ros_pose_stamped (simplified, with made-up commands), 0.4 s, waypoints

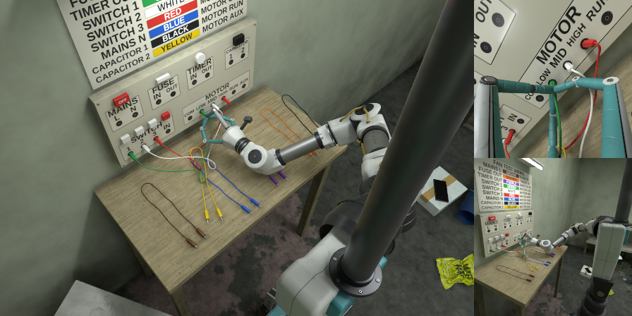R 734 -223 106, 100 0 -4, -4 -13 -99, 2, tips 0 -5 167, 7 4 167, -7 4 167. Base. Camera -17 295 1036, 44 -41 -80, -66 -75 1
pose: {position: {x: 0.7343, y: -0.2227, z: 0.1064}, orientation: {x: -0.542, y: 0.475, z: -0.522, w: 0.457}}
gripper: {position: 0.0021}
thumb: {thumb_x: 0.0000, thumb_y: -0.0055, thumb_z: 0.1672}
index: {index_x: 0.0072, index_y: 0.0041, index_z: 0.1670}
middle: {middle_x: -0.0074, middle_y: 0.0043, middle_z: 0.1669}
base: {forward: 0.0000, left: 0.0000, turn_left: 0.000}

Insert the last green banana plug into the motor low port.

pose: {position: {x: 0.7455, y: -0.2226, z: 0.1062}, orientation: {x: -0.541, y: 0.475, z: -0.523, w: 0.456}}
gripper: {position: 0.0001}
thumb: {thumb_x: 0.0000, thumb_y: -0.0014, thumb_z: 0.1651}
index: {index_x: 0.0018, index_y: 0.0006, index_z: 0.1648}
middle: {middle_x: -0.0017, middle_y: 0.0008, middle_z: 0.1647}
base: {forward: 0.0001, left: -0.0001, turn_left: 0.000}
